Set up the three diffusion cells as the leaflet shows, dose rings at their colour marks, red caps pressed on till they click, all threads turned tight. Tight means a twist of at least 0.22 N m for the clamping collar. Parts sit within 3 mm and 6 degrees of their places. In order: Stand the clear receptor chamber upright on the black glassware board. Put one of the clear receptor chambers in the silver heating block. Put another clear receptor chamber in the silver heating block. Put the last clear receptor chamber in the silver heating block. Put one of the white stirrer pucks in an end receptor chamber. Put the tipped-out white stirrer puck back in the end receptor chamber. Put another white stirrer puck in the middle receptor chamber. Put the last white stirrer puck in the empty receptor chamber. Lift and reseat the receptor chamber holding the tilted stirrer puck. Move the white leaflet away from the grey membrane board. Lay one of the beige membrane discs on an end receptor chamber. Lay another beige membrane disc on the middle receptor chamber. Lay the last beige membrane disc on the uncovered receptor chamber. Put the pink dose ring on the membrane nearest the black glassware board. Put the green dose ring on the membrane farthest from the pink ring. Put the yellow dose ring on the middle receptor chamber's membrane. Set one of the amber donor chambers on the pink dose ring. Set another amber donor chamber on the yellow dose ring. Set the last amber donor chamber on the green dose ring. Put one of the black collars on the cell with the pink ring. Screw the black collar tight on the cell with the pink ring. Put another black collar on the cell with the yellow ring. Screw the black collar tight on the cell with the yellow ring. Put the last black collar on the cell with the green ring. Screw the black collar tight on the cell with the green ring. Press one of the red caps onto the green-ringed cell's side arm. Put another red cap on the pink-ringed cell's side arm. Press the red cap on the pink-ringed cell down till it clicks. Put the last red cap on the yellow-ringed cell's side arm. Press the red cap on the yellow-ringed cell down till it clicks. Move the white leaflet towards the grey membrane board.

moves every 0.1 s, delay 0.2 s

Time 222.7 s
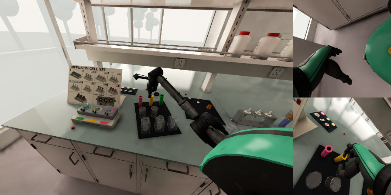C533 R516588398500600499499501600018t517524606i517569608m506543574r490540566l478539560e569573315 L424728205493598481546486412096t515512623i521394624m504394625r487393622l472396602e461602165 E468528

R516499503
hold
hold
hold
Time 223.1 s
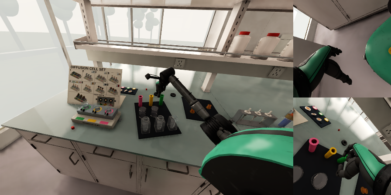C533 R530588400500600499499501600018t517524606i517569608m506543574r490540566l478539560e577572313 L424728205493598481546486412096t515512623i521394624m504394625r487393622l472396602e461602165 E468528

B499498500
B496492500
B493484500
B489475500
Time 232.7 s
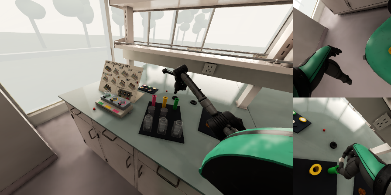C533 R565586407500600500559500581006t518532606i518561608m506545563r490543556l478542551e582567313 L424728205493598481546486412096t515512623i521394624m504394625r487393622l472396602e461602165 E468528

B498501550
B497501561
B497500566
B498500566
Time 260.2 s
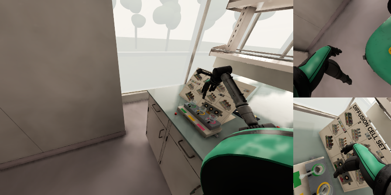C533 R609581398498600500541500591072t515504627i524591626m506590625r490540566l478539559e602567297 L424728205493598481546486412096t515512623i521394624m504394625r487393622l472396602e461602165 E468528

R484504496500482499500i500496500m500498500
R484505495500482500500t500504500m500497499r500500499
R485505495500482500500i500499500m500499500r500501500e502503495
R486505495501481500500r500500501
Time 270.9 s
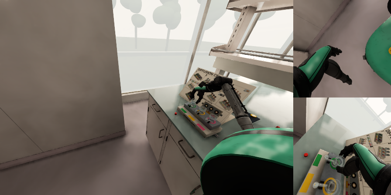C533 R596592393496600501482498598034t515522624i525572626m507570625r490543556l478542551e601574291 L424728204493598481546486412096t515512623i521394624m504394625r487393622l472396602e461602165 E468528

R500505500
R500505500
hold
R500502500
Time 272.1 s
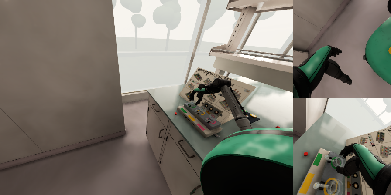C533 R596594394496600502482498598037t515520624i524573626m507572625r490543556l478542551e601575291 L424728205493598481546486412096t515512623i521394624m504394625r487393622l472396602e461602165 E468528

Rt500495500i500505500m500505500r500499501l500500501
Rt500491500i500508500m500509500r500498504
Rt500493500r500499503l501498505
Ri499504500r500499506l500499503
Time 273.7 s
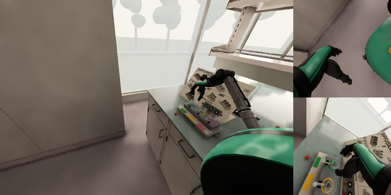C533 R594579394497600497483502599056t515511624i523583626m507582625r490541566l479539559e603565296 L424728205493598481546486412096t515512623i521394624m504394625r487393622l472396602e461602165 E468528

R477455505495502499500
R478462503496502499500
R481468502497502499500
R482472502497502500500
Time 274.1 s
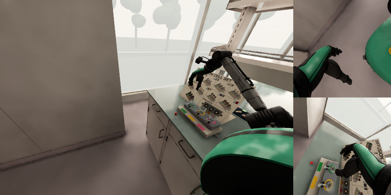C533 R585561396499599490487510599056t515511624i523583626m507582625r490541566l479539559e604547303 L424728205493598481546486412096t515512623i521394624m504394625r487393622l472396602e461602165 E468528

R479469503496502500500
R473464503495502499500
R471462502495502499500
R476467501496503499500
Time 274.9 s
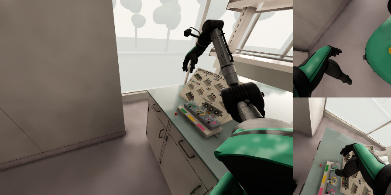C533 R569539397499598479493521598056t515511624i523583626m507582625r490541566l479539559e585539319 L424728205493598481546486412096t515512623i521394624m504394625r487393622l472396602e461602165 E468528

hold
hold
hold
B505499495
R500500500 B513498484
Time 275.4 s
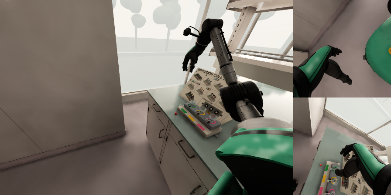C533 R569539397500598479493521597056t515511624i523583626m507582625r490541566l479539559e584539320 L424728205493598481546486412096t515512623i521394624m504394625r487393622l472396602e461602165 E468528

B523497472
B531495463
B538494457
B540493453
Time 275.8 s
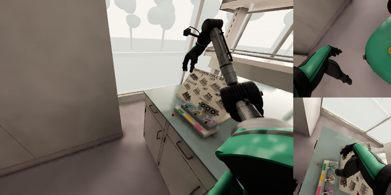C533 R569538397499598479493521598056t515511624i523583626m507582625r490541566l479539559e584539320 L424728205493598481546486412096t515512623i521394624m504394625r487393622l472396602e461602166 E468528

B540493452
B537493455
B532495461
B524497471
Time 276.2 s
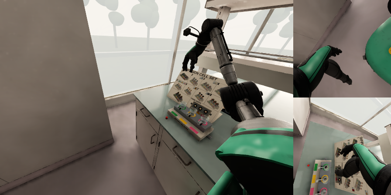C533 R569539397500598479493521597056t515511624i523583626m507582625r490541566l479539559e583539319 L424728204493598481546486412096t515512623i521394624m504394625r487393622l472396602e463602162 E468528

B515498483
B508499492
B509501490
B517502482
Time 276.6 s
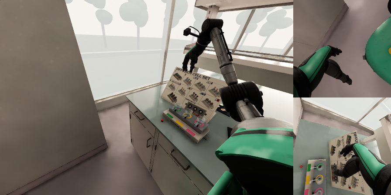C533 R569539397500598478493521597056t515511624i523583626m507582625r490541566l479539559e584539319 L424728204493598480546486412096t515512623i521394624m504394625r487393622l472396602e461602165 E468528

B527502472
B535502465
B540503460
B541503458
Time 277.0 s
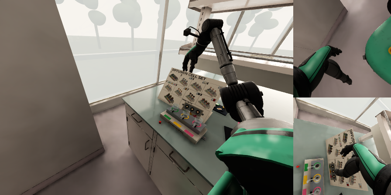C533 R569538397499598479493521598056t515511624i523583626m507582625r490541566l479539559e584539320 L424728205493598481546486412096t515512623i521394624m504394625r487393622l472396602e461602165 E468528

B539503459
B534502463
B528502470
B520502480
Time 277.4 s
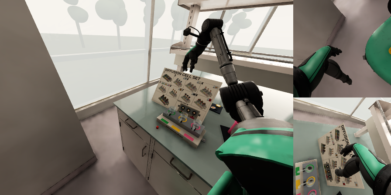C533 R569539397500598479493521597056t515511624i523583626m507582625r490541566l479539559e584539319 L424728204493598481546486412096t515512623i521394624m504394625r487393622l472396602e463602163 E468528

B510501490
B507501493
B513504488
B523507479
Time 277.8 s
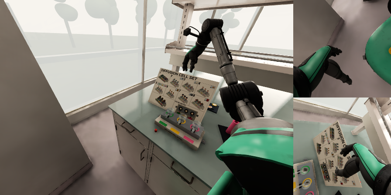C533 R569539397500598478493521597056t515511624i523583626m507582625r490541566l479539559e584539320 L424728204493598480546486412096t515512623i521394624m504394625r487393622l472396602e461602165 E468528

B531509472
B537510467
B540511464
B540511463
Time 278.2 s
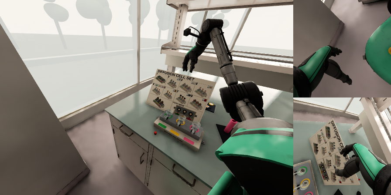C533 R569539397499598479493521598056t515511624i523583626m507582625r490541566l479539559e584539319 L424728205493598481546486412096t515512623i521394624m504394625r487393622l472396602e463602163 E468528

B537510466
B531509471
B523507479
B513504487
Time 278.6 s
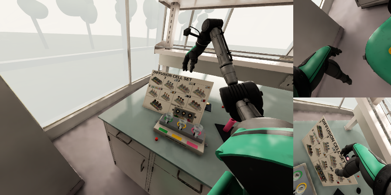C533 R569539397500598479493521597056t515511624i523583626m507582625r490541566l479539559e584539319 L424728204493598480546486412096t515512623i521394624m504394625r487393622l472396602e462602165 E468528

B507502493
B510505491
B519510484
B529514476
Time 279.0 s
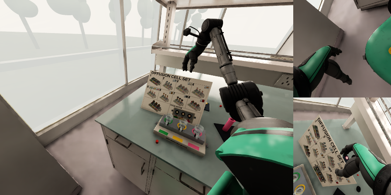C533 R569539397499598479493521598056t515511624i523583626m507582625r490541566l479539559e583539320 L423728205492598481546486412096t515512623i521394624m504394625r487393622l472396602e460602166 E468528

B536517471
B539519467
B539519466
B536517468
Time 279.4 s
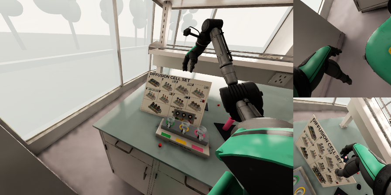C533 R569539397500598479493521597056t515511624i523583626m507582625r490541566l479539559e585539319 L424728204493598481546486412096t515512623i521394624m504394625r487393622l472396602e464602163 E468528

B530515473
B521511481
B512506490
B508504494
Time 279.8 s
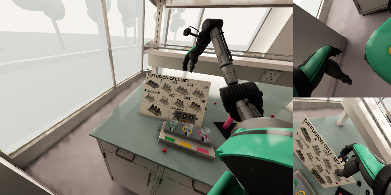C533 R569539397500598479493521597056t515511624i523583626m507582625r490541566l479539559e585539319 L424728204493598480546486412096t515512623i521394624m504394625r487393622l472396602e463602164 E468528

B512508491
B521515483
B531522476
B537526472
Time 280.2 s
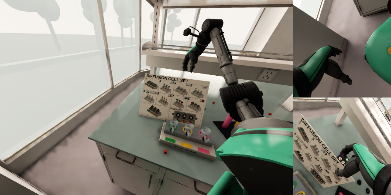C533 R569539397499598479493521598056t515511624i523583626m507582625r490541566l479539559e582539320 L423728205492598481546487412096t515512623i521394624m504394625r487393622l472396602e459602166 E468528

B539526470
B537525471
B532521474
B523516481
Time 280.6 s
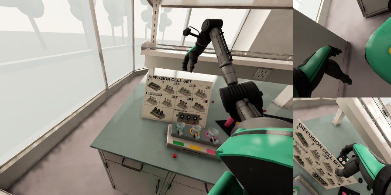C533 R569538397500598479493521597056t515511624i523583626m507582625r490541566l479539559e585539320 L425728204493598481546486412096t515512623i521394624m504394625r487393622l472396602e462602165 E468528

B513509490
hold
hold
hold
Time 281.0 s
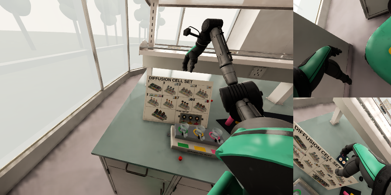C533 R569539397500598479493521597056t515511624i523583626m507582625r490541566l479539559e585539319 L425728204493598480546486412096t515512623i521394624m504394625r487393622l472396602e462602165 E468528

hold
hold
hold
hold
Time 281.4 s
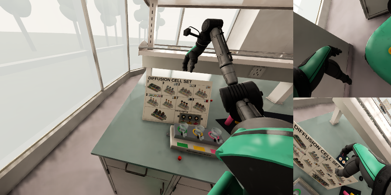C533 R569539397499598479493521597056t515511624i523583626m507582625r490541566l479539559e584539320 L424728205493598481546486412096t515512623i521394624m504394625r487393622l472396602e461602165 E468528

hold
hold
hold
R486503499497499499500t500503500i500497500m500497500
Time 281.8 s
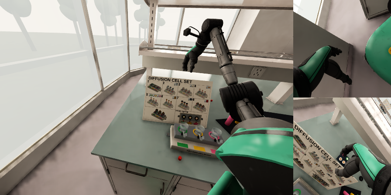C533 R569539397499598479493521597056t515511624i523583626m507582625r490541566l479539559e584539320 L424728205493598481546486412096t515512623i521394624m504394625r487393622l472396602e461602165 E468528

R472506498494498499500t500504500i500499500m500499500
R461506498490496498500t501511499i500495499m500495499r500500498l500501498
R461502498488495498500t500502500i500499500m500499500r500500501l500501500
R480498501488495497500t500498500i500499500r500500501l500500501
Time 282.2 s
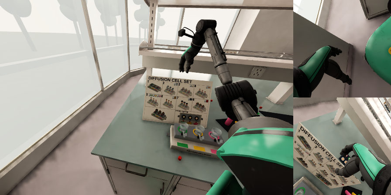C533 R560541396501596471491529595049t515516624i523580625m507580625r490541565l479539559e578538323 L424728205493598481546486412096t515512623i521394624m504394625r487393622l472396602e461602165 E468528

R504496503490496498500
R512497502494498499500
R507499501497499499500
hold
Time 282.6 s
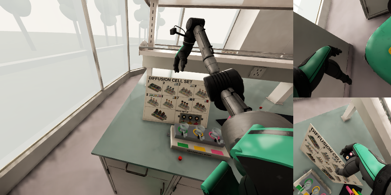C533 R557540396505590457486543589050t515515624i523579625m507579625r490541566l478539560e568530325 L424728205493598481546486412096t515512623i521394624m504394625r487393622l472396602e461602165 E468528

hold
hold
hold
hold
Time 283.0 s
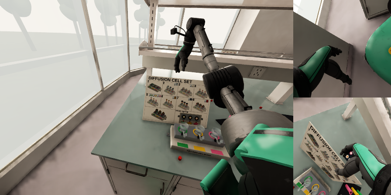C533 R558540396507590457487544589050t515514624i523579625m507579625r490541566l478539560e568529326 L424728205493598481546486412096t515512623i521394624m504394625r487393622l472396602e461602165 E468528

R503504501500505500500
R504510501500510500500e509508498
R504518502500512500500
R504525502500511500500
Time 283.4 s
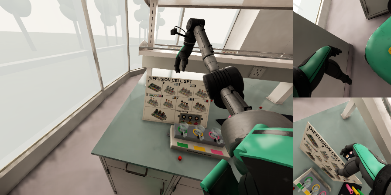C533 R558541396504590456493544590050t515514624i523579625m507579625r490541566l478539560e569530325 L424728205493598481546486412096t515512623i521394624m504394625r487393622l472396602e461602165 E468528

R503528501500508501500
R502528500500505501500
R500524500
R500518500
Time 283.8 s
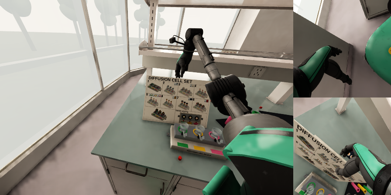C533 R559551397498590456503544590050t515514624i523579625m507579625r490541566l478539560e573536324 L424728204493598481546486412096t515512623i521394624m504394625r487393622l472396602e461602165 E468528

R500511500
R500506500
hold
hold
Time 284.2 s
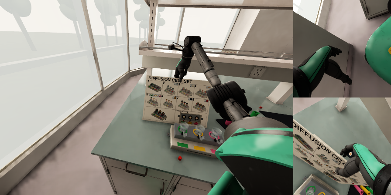C533 R559558397498590456504544590050t515514624i523579625m507579625r490541566l478539560e576541323 L424728204493598481546486412096t515512623i521394624m504394625r487393622l472396602e461602165 E468528

hold
Rt500505500i500495500m500496500
hold
Rt500505500i500495500m500496500
Rt500504500i500495500m500496500
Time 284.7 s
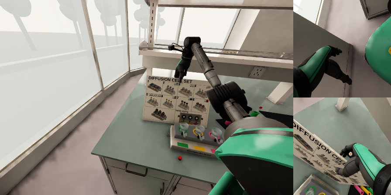C533 R559558397498590456504544590045t515517624i523576625m507577625r490541566l478539560e576542323 L424728204493598481546486412096t515512623i521394624m504394625r487393622l472396602e461602165 E468528

Rt500503500i500495500m500496500
Rt500503500i500495500m500496500
Rt500504500i500495500m500496500
Ri500495500m500496500
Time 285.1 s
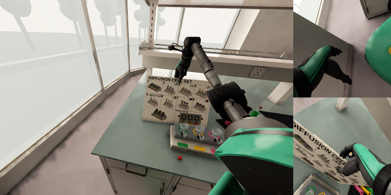C533 R559558397498590456504544590034t515522624i523569625m507571625r490541566l478539560e576541323 L424728204493598481546486412096t515512623i521394624m504394625r487393622l472396602e461602165 E468528

Rt499504500i500495500m500496500
Rt499504500i500495500m500496500
Rt500504500i500495500m500496500
Rt500504500i500495500m500496500
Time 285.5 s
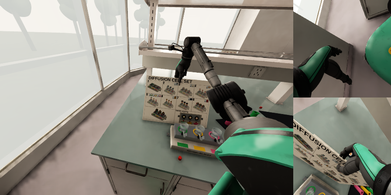C533 R559558397498590456504544590023t515526624i523563626m507566625r490541566l478539560e576541323 L424728204493598481546486412096t515512623i521394624m504394625r487393622l472396602e461602165 E468528

Rt500504500i500495500m500496500
Rt500504500i500494500m500496500
Rt500504500i500494500m500496500
Rt500504500i500494499m500496500
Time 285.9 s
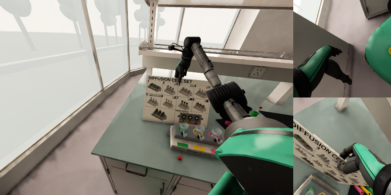C533 R559558397498590456504544590014t515531624i524557626m507562625r490541566l478539560e576541323 L424728204493598481546486412096t515512623i521394624m504394625r487393622l472396602e461602165 E468528

Rt500504500m500496500
Rt500505500i500499499m500496500
Rt500505500m500495500
Rt500499500m500495500
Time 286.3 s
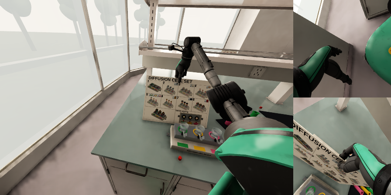C533 R559558397498590456504544590004t515535624i524552625m507557625r490541566l478539560e576541323 L424728204493598481546486412096t515512623i521394624m504394625r487393622l472396602e461602165 E468528

Rt500502500m499500500
Rt501512496i498494498m499497498r500500499l501500499
Rt502522491i497489496m499492495r500500497l501500497
Rt503527487i496486494m499489493
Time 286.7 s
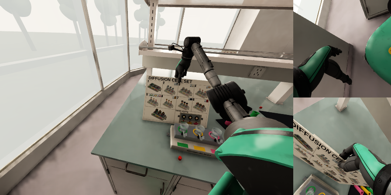C533 R559558397498590456504544590000t515538625i524553625m506553625r490541566l479539560e576541323 L424728204493598481546486412096t515512623i521394624m504394625r487393622l472396602e461602165 E468528

R500498496502500500500r500500497l501500497
R499494488505500499500i497485493m500489494r500500497l501501497
R498490479508500498500t503524489i498484493r500500497
R497486472511500499500r500500497l500500498e538506480
